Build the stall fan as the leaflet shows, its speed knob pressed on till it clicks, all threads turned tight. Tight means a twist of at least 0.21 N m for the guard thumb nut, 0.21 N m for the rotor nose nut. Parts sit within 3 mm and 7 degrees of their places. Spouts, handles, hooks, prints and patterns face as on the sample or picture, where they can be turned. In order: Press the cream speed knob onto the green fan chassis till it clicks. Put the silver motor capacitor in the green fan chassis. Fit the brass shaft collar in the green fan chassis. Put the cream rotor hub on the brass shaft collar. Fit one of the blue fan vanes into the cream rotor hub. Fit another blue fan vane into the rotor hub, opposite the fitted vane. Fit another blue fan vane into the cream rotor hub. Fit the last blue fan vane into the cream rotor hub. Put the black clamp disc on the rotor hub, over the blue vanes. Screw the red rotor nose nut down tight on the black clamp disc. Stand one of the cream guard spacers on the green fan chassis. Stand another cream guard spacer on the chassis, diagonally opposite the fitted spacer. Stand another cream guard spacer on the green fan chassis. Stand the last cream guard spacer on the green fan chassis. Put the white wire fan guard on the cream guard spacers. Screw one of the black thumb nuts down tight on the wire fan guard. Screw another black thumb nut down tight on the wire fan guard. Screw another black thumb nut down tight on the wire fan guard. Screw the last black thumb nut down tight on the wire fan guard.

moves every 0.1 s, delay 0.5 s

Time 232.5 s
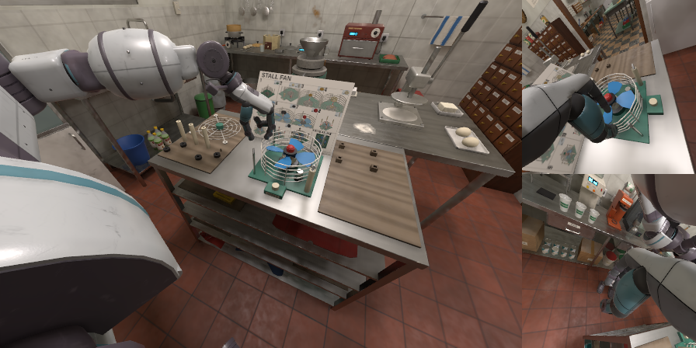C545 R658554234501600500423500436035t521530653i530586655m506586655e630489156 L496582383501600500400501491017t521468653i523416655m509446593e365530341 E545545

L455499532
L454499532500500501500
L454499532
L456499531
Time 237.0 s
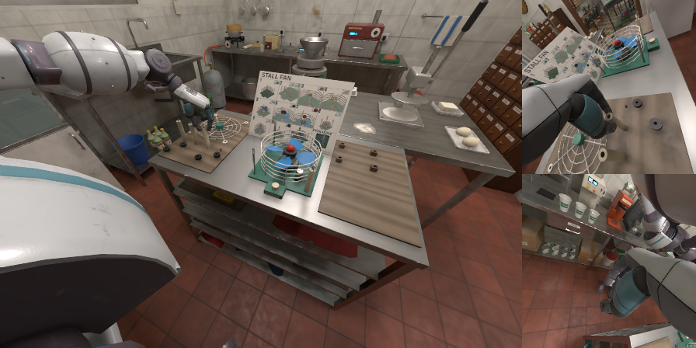C545 R658554234501600500423500436035t521530653i530586655m506586655e630489156 L438596419499600499400499494004t521459653i524423655m509446593e355518328 E545545

Lm500500496
L500498500
L500491500m500500496
L501483500
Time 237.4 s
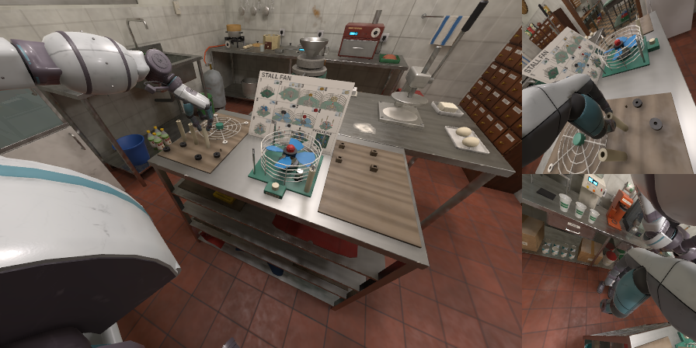C545 R658554234501600500423500436035t521530653i530586655m506586655e630489156 L438596419499600499400499494002t522457652i524424654m509445587e355518328 E545545

L505477500
L512476500m500499498
L527478500
L541481501
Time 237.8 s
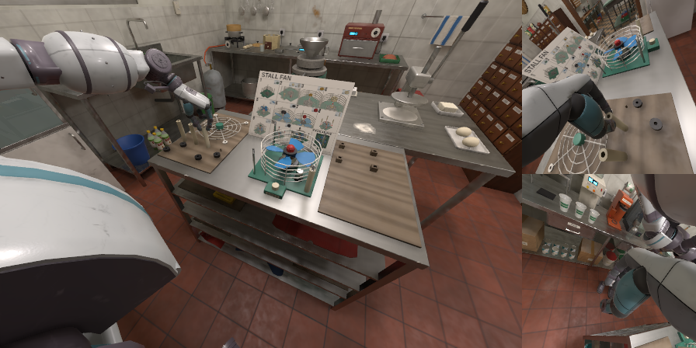C545 R658554234501600500423500436035t521530653i530586655m506586655e630489156 L438595419499600499400499494002t521457652i524424654m509445582e355518327 E545545

L548482502500500499500
L549482502
L549482501
L549482501
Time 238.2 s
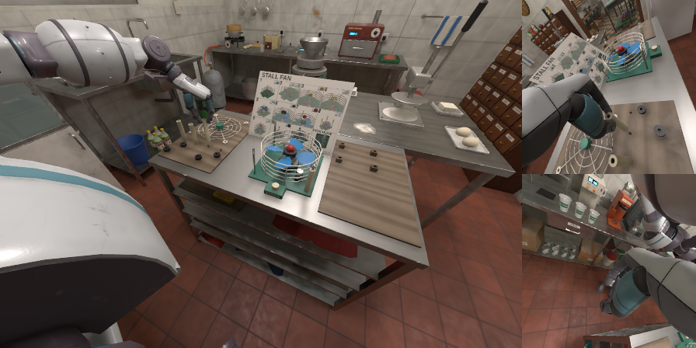C545 R658554234501600500423500436035t521530653i530586655m506586655e630489156 L442586419499600500400499494002t521457652i524424654m509445579e355517328 E545545

L549482501
L549482502500499499500
L549482502
L549482501e537526527
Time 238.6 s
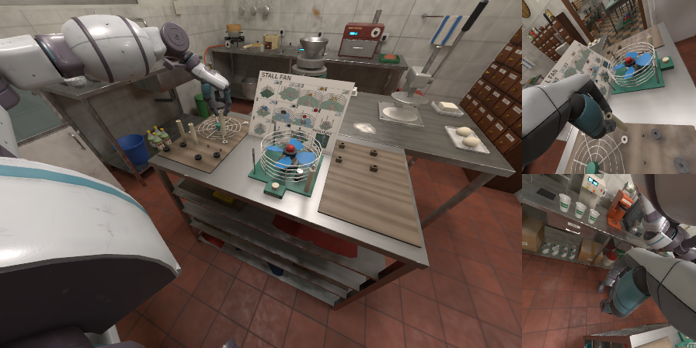C545 R658554234501600500423500436035t521530653i530586655m506586655e630489156 L462578419499600500400499493003t521457652i524424654m509444578e361524335 E545545

L549482501e542522527
L548481501
L544484501
L538486501
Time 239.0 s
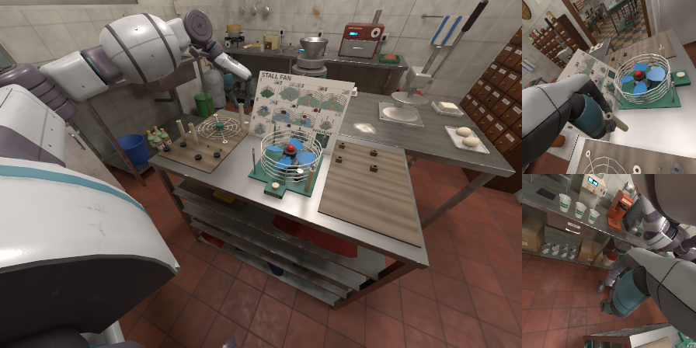C545 R658554234501600500423500436035t521530653i530586655m506586655e630489156 L482571420500600499400500492003t521457652i524424654m509444578e372538347 E545545

L528491500501500499500
L519496500
L510501500
L505504500
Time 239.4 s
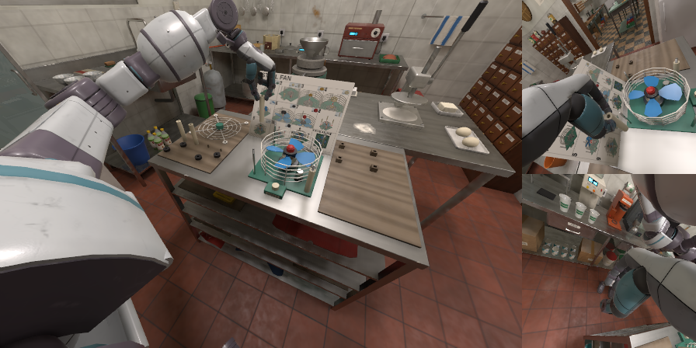C545 R658554234501600500423500436035t521530653i530586655m506586655e630489156 L503563420500600499400500492003t521457652i524424654m509444578e390549359 E545545

L502505500
L500504500
hold
hold
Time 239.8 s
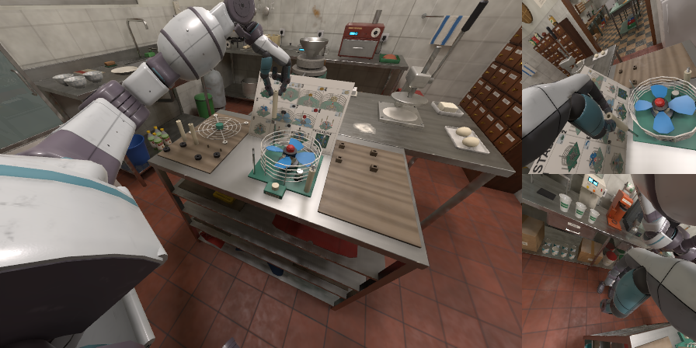C545 R658554234501600500423500436035t521530653i530586655m506586655e630489156 L514560421501600500400501492003t521457652i524424654m509444578e402552364 E545545

hold
hold
hold
hold
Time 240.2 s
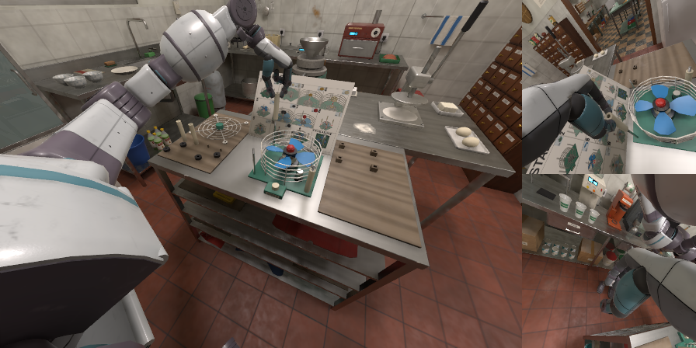C545 R658554234501600500423500436035t521530653i530586655m506586655e630489156 L514562421501600500400501492003t521457652i524424654m509444578e403553365 E545545

hold
L500502500500499500500
L500504500
L500506500500499499500
L499507500
L499506500
L500504500
L501503500
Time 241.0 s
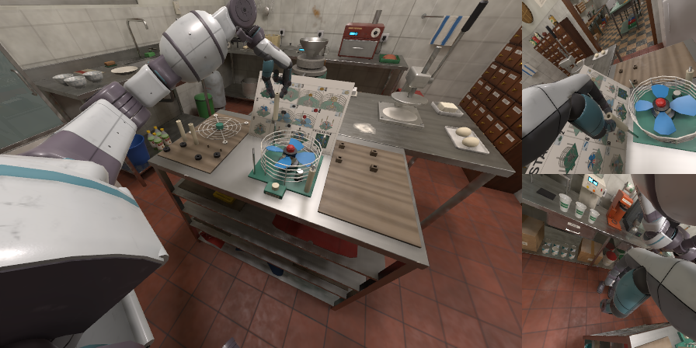C545 R658554234501600500423500436035t521530653i530586655m506586655e630489156 L514562421501600500400501491003t521457652i524424654m509444578e402553364 E545545

L501503500
hold
hold
hold
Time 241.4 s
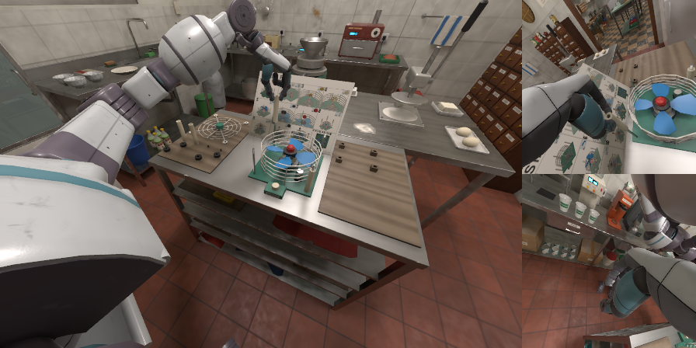C545 R658554234501600500423500436035t521530653i530586655m506586655e630489156 L514565421502600500400502490003t521457652i524424654m509444578e401553364 E545545

L500510500
L500522500
L500534500e490504495
L499539501e489504494
L499542501e490506494
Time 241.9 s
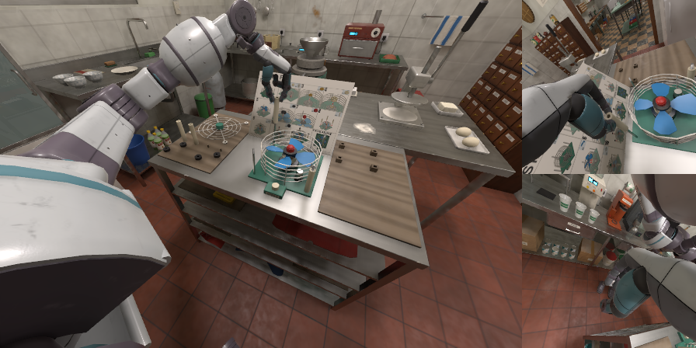C545 R658554234501600500423500436035t521530653i530586655m506586655e630489156 L514566421502600500400502490003t521457652i524424654m509444578e401554364 E545545

L500540500
L500533499
L500523500500500500500
L500514500
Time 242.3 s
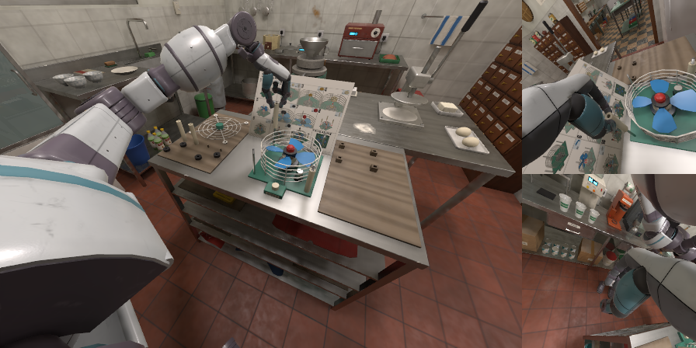C545 R658554234501600500423500436035t521530653i530586655m506586655e630489156 L515574421502600500400502490003t521457652i524424654m509444578e399555362 E545545

L500510500
L500506500
L500504500
hold
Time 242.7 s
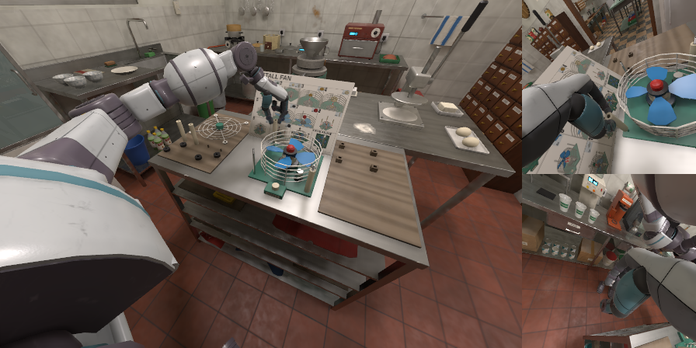C545 R658554234501600500423500436035t521530653i530586655m506586655e630489156 L514591421502600500400502491003t521457652i524424654m509444578e395558360 E545545

hold
hold
Lt501492498i501507498
Lt500501500i500501500
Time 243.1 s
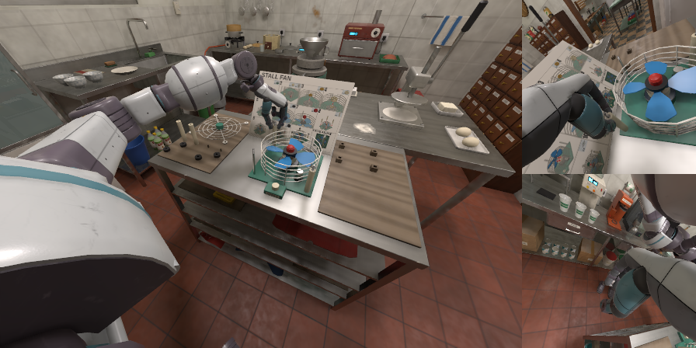C545 R658554234501600500423500436035t521530653i530586655m506586655e630489156 L514595421502600500400502490003t521457652i524424654m509444578e395559360 E545545

Li500499500
hold
Lt500500499i500499500
Lt500501500
Lt500505500i499495500m500500501
Lt500508501i499493500m500500502
Li499495500m500502509
Lm500501510
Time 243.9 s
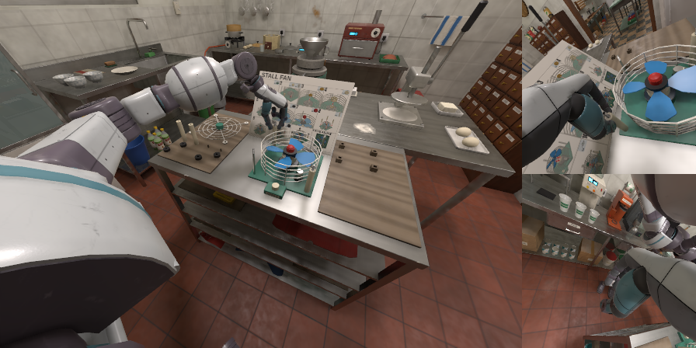C545 R658554234501600500423500436035t521530653i530586655m506586655e630489156 L514596421502600500400502490006t521459653i524422654m509444578e395559360 E545545

Lm500502507
Lm500501504
Lm500500503
Lm500500503
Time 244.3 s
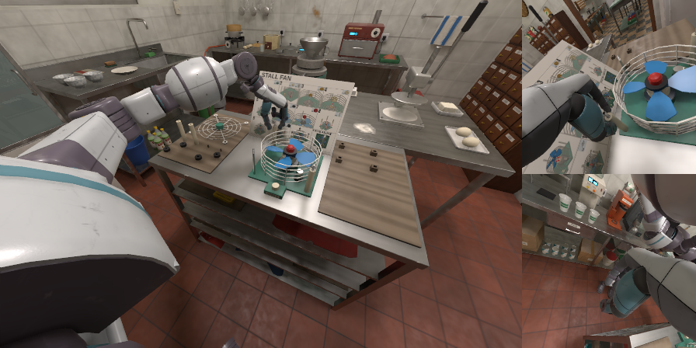C545 R658554234501600500423500436035t521530653i530586655m506586655e630489156 L514596421502600500400502490014t521465653i523417654m509444580e395559360 E545545

Lm500499502
L500495500m500499502
L500487500
L497477500500499500500t501501500
L491471500500498500500
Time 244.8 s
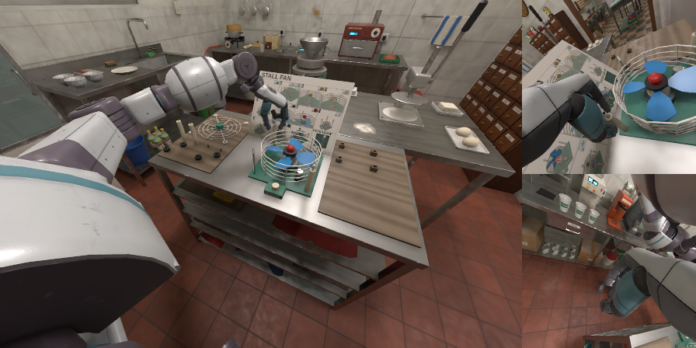C545 R658554234501600500423500436035t521530653i530586655m506586655e630489156 L514596421502600500400502490016t521467653i523416654m509447591e395559360 E545545

L478474502500497501500t500501500i500499500
L462485504500496501500
L451494506500496500500
L446498506499496500500
L447498506499496500500
